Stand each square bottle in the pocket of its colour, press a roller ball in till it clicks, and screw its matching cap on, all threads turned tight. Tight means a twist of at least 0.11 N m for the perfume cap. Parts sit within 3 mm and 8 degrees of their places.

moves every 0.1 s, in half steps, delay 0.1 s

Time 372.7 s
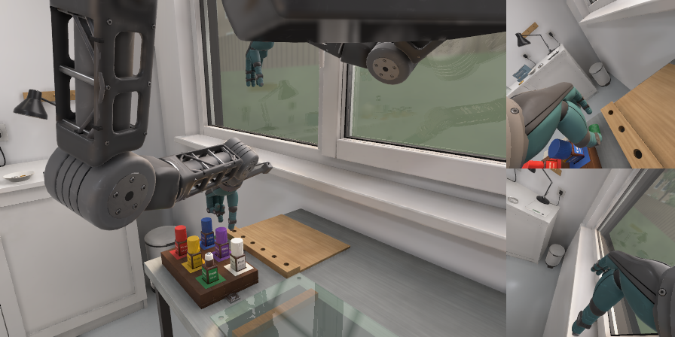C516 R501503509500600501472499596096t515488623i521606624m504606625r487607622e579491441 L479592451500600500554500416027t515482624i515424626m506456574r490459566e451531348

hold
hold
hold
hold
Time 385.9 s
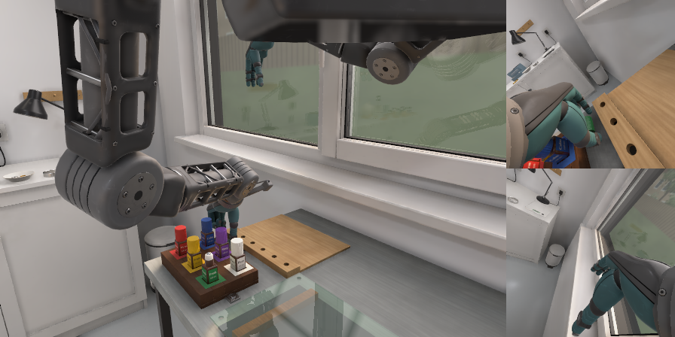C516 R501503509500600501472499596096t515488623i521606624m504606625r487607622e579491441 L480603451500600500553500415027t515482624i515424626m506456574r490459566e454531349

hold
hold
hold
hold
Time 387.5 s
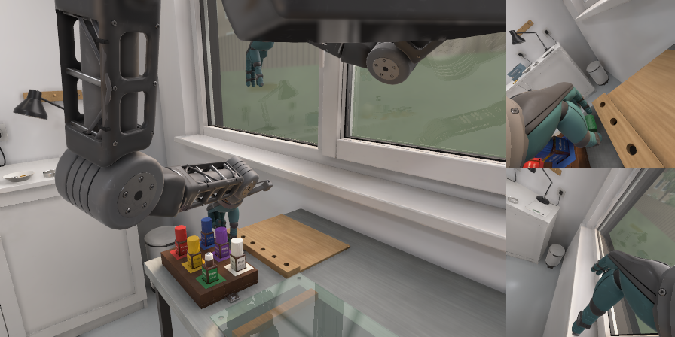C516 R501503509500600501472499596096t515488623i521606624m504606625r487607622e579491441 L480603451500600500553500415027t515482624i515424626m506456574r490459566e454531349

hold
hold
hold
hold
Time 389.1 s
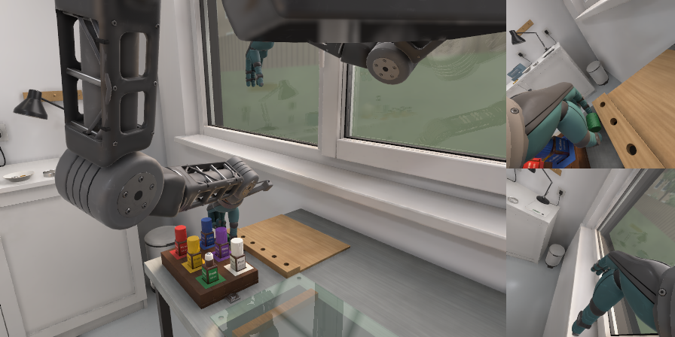C516 R501503509500600501472499596096t515488623i521606624m504606625r487607622e579491441 L480603451500600500553500415027t515482624i515424626m506456574r490459566e454531349

hold
hold
hold
hold
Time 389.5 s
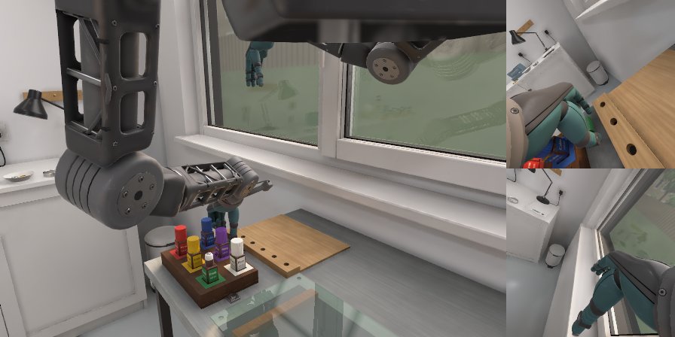C516 R501503509500600501472499596096t515488623i521606624m504606625r487607622e579491441 L480603451500600500553500415027t515482624i515424626m506456574r490459566e454531349

hold
hold
hold
hold
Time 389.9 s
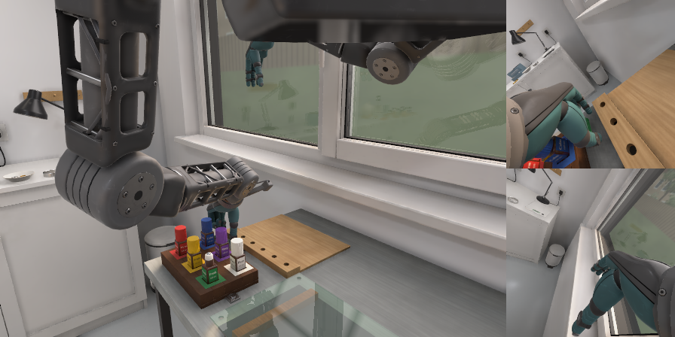C516 R501503509500600501472499596096t515488623i521606624m504606625r487607622e579491441 L480603451500600500553500415027t515482624i515424626m506456574r490459566e454531349

hold
hold
hold
hold
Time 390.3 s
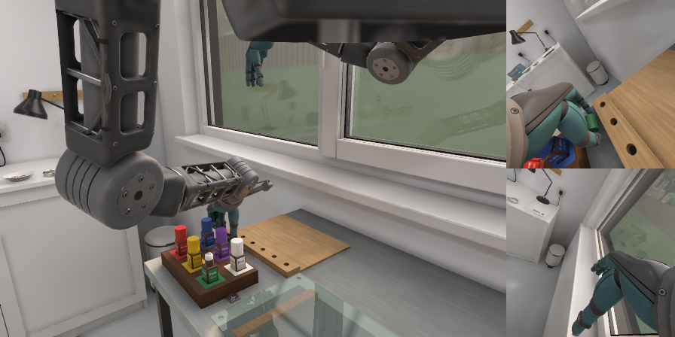C516 R501503509500600501472499596096t515488623i521606624m504606625r487607622e579491441 L480603451500600500553500415027t515482624i515424626m506456574r490459566e454531349

hold
hold
hold
hold
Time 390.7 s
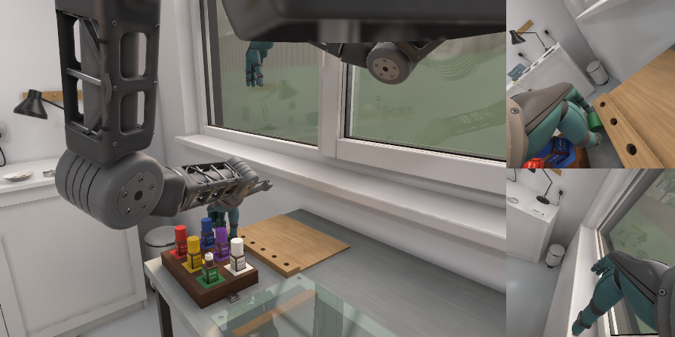C516 R501503509500600501472499596096t515488623i521606624m504606625r487607622e579491441 L480603451500600500553500415027t515482624i515424626m506456574r490459566e454531349

hold
hold
hold
hold
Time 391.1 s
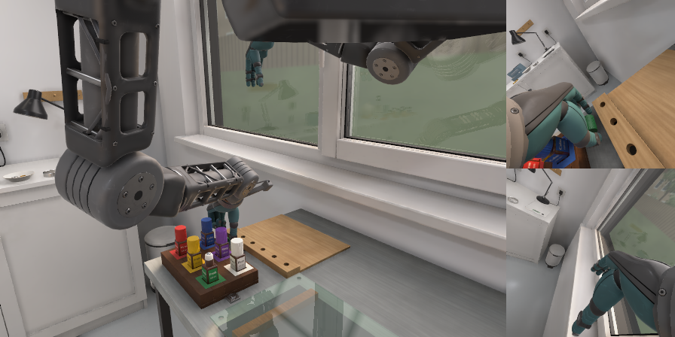C516 R501503509500600501472499596096t515488623i521606624m504606625r487607622e579491441 L480603451500600500553500415027t515482624i515424626m506456574r490459566e454531349

hold
hold
hold
hold
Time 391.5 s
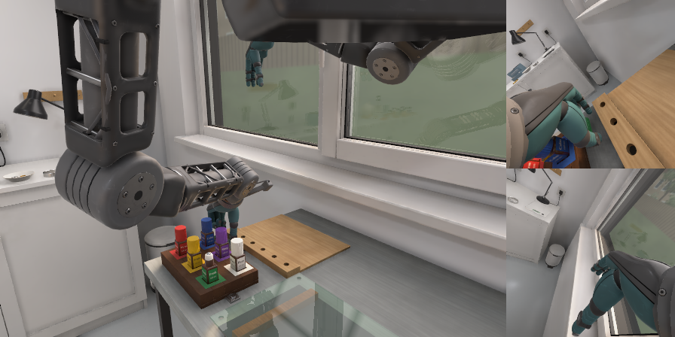C516 R501503509500600501472499596096t515488623i521606624m504606625r487607622e579491441 L480603451500600500553500415027t515482624i515424626m506456574r490459566e454531349

hold
hold
hold
hold
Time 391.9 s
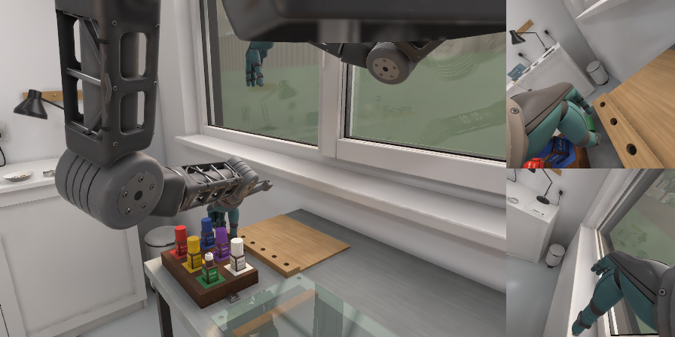C516 R501503509500600501472499596096t515488623i521606624m504606625r487607622e579491441 L480603451500600500553500415027t515482624i515424626m506456574r490459566e454531349

hold
hold
hold
hold
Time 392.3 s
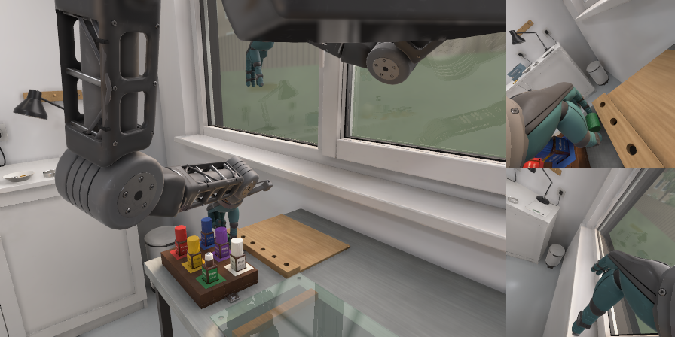C516 R501503509500600501472499596096t515488623i521606624m504606625r487607622e579491441 L480603451500600500553500415027t515482624i515424626m506456574r490459566e454531349

hold
hold
L498500499
L496500498
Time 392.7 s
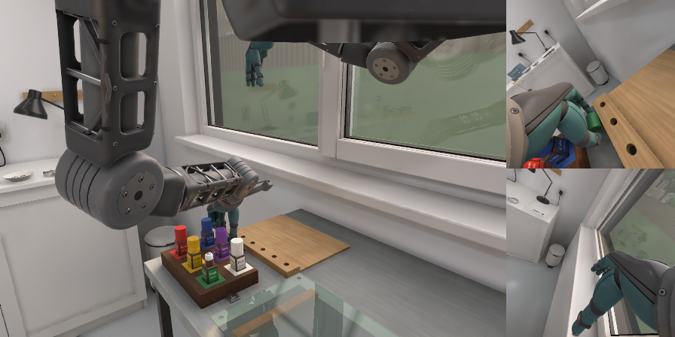C516 R501503509500600501472499596096t515488623i521606624m504606625r487607622e579491441 L479603451500600500553500415027t515482624i515424626m506456574r490459566e454531349

L496500498
hold
hold
hold
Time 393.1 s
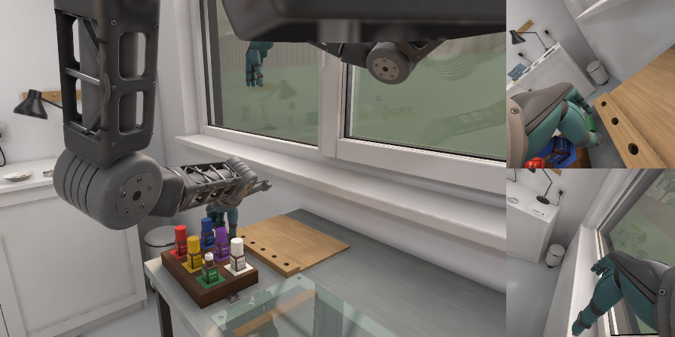C516 R501503509500600501472499596096t515488623i521606624m504606625r487607622e579491441 L479603450500600500553500415027t515482624i515424626m506456574r490459566e454531349

hold
hold
hold
hold
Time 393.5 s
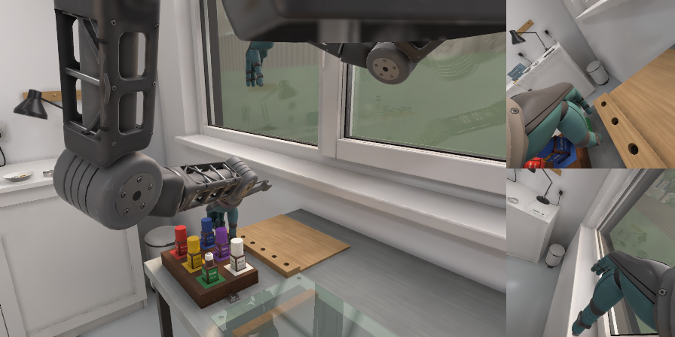C516 R501503509500600501472499596096t515488623i521606624m504606625r487607622e579491441 L479603450500600500553500415027t515482624i515424626m506456574r490459566e454531349

hold
hold
hold
hold
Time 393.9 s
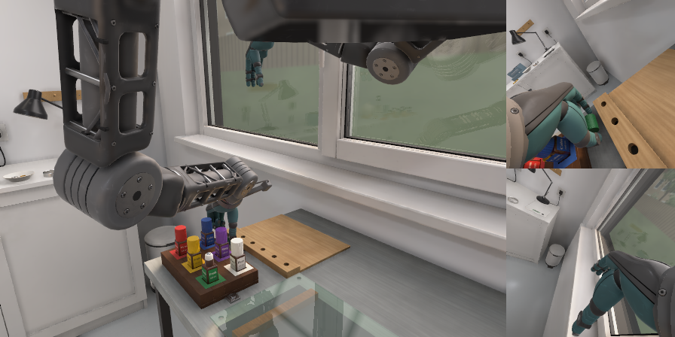C516 R501503509500600501472499596096t515488623i521606624m504606625r487607622e579491441 L479603450500600500553500415027t515482624i515424626m506456574r490459566e454531349

hold
hold
hold
hold
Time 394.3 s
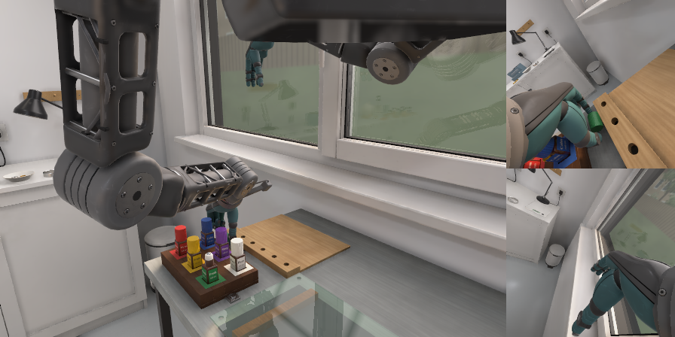C516 R501503509500600501472499596096t515488623i521606624m504606625r487607622e579491441 L479603450500600500553500415027t515482624i515424626m506456574r490459566e454531349

hold
hold
hold
hold
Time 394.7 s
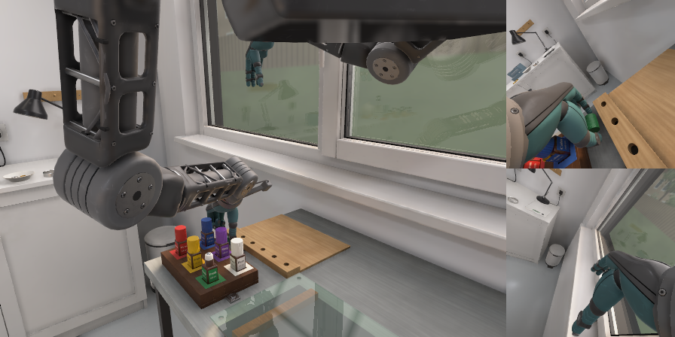C516 R501503509500600501472499596096t515488623i521606624m504606625r487607622e579491441 L479603450500600500553500415027t515482624i515424626m506456574r490459566e454531349

hold
hold
hold
hold
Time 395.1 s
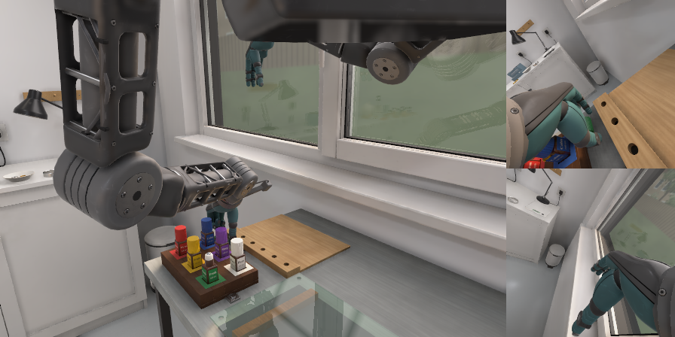C516 R501503509500600501472499596096t515488623i521606624m504606625r487607622e579491441 L479603450500600500553500415027t515482624i515424626m506456574r490459566e454531349

hold
hold
hold
hold
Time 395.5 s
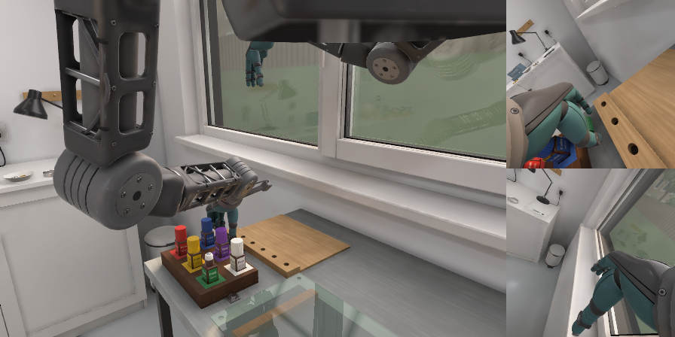C516 R501503509500600501472499596096t515488623i521606624m504606625r487607622e579491441 L479603450500600500553500415027t515482624i515424626m506456574r490459566e454531349

hold
hold
hold
hold
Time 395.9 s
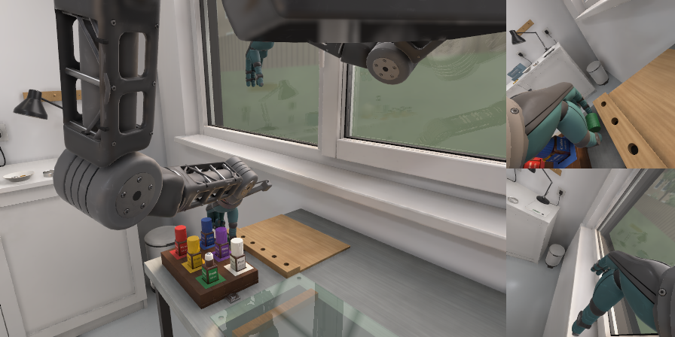C516 R501503509500600501472499596096t515488623i521606624m504606625r487607622e579491441 L479603450500600500553500415027t515482624i515424626m506456574r490459566e454531349

hold
hold
hold
hold
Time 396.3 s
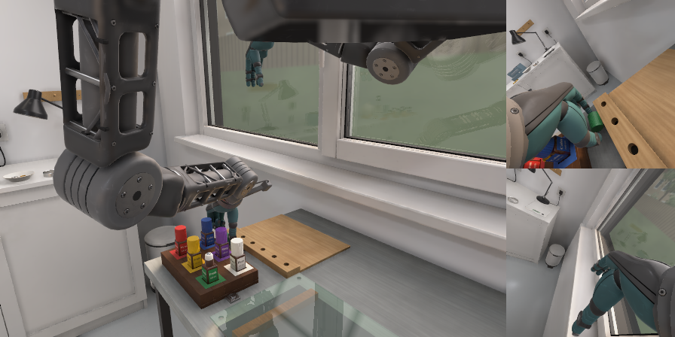C516 R501503509500600501472499596096t515488623i521606624m504606625r487607622e579491441 L479603450500600500553500415027t515482624i515424626m506456574r490459566e454531349

hold
hold
hold
hold
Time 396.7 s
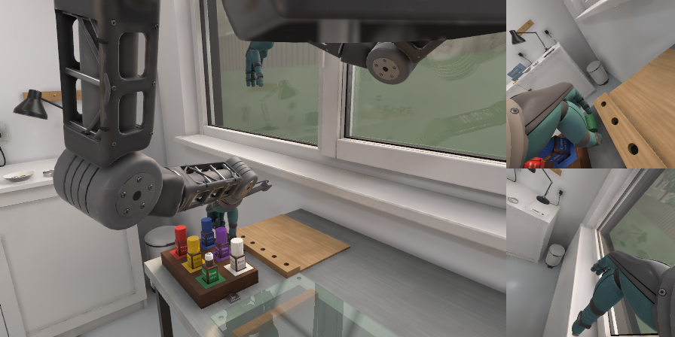C516 R501503509500600501472499596096t515488623i521606624m504606625r487607622e579491441 L479603450500600500553500415027t515482624i515424626m506456574r490459566e454531349

hold
hold
hold
hold
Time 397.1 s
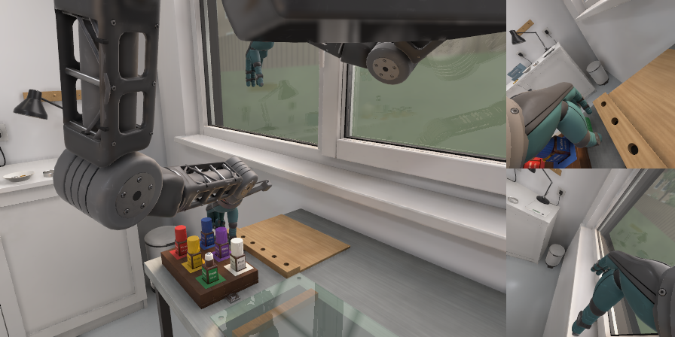C516 R501503509500600501472499596096t515488623i521606624m504606625r487607622e579491441 L479603450500600500553500415027t515482624i515424626m506456574r490459566e454531349

hold
hold
hold
hold
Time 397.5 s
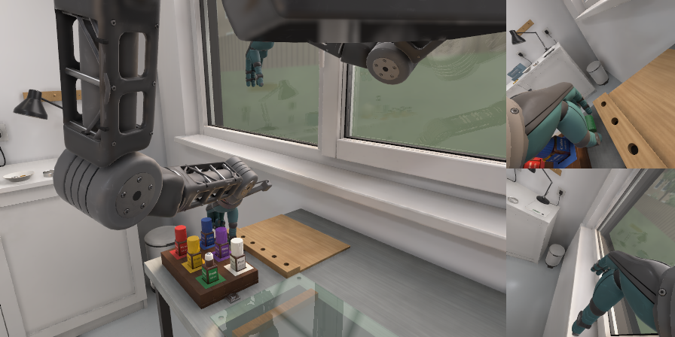C516 R501503509500600501472499596096t515488623i521606624m504606625r487607622e579491441 L479603450500600500553500415027t515482624i515424626m506456574r490459566e454531349

hold
hold
hold
hold
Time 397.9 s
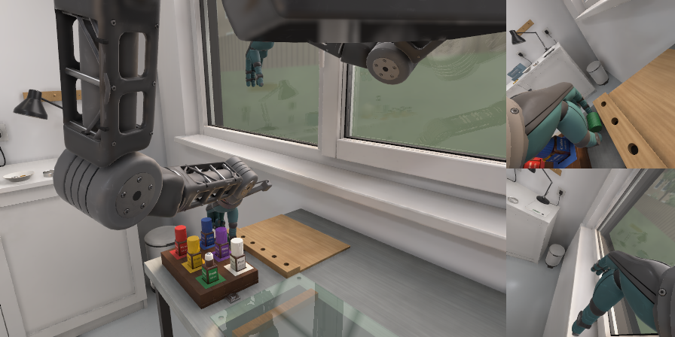C516 R501503509500600501472499596096t515488623i521606624m504606625r487607622e579491441 L479603450500600500553500415027t515482624i515424626m506456574r490459566e454531349

hold
hold
hold
hold
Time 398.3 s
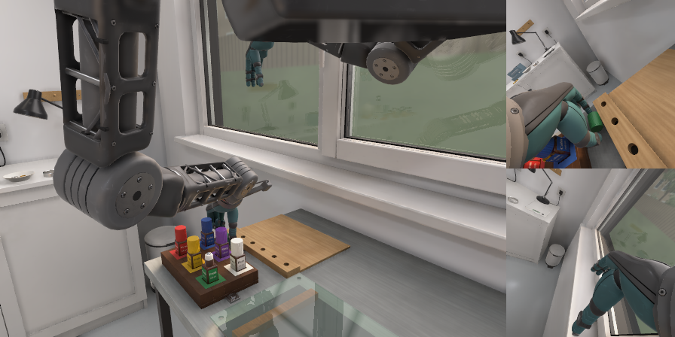C516 R501503509500600501472499596096t515488623i521606624m504606625r487607622e579491441 L479603450500600500553500415027t515482624i515424626m506456574r490459566e454531349

hold
hold
hold
hold
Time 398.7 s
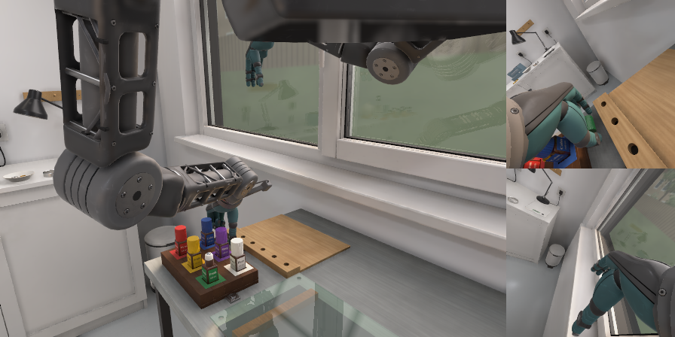C516 R501503509500600501472499596096t515488623i521606624m504606625r487607622e579491441 L479603450500600500553500415027t515482624i515424626m506456574r490459566e454531349

hold
hold
hold
hold
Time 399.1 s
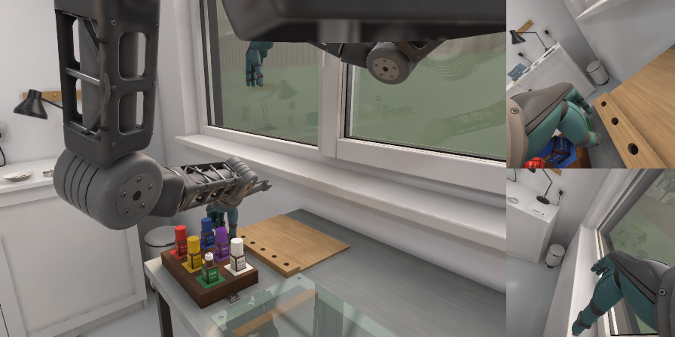C516 R501503509500600501472499596096t515488623i521606624m504606625r487607622e579491441 L479603450500600500553500415027t515482624i515424626m506456574r490459566e454531349

hold
hold
hold
hold
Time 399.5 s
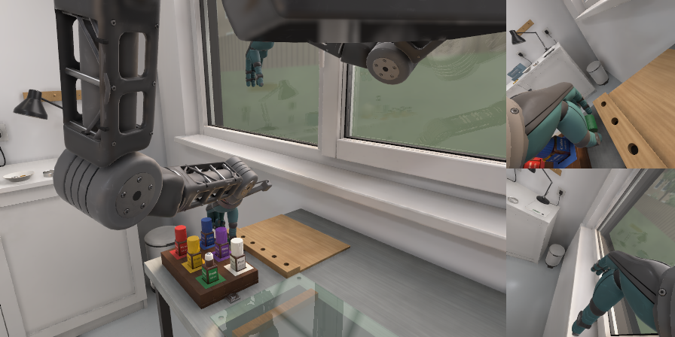C516 R501503509500600501472499596096t515488623i521606624m504606625r487607622e579491441 L479603450500600500553500415027t515482624i515424626m506456574r490459566e454531349

hold
hold
hold
hold
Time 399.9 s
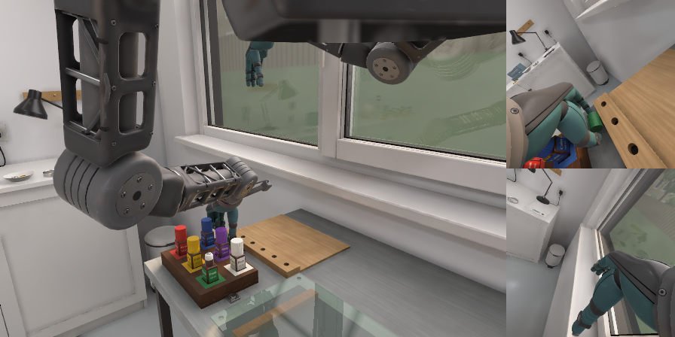C516 R501503509500600501472499596096t515488623i521606624m504606625r487607622e579491441 L479603450500600500553500415027t515482624i515424626m506456574r490459566e454531349

hold
hold
hold
hold
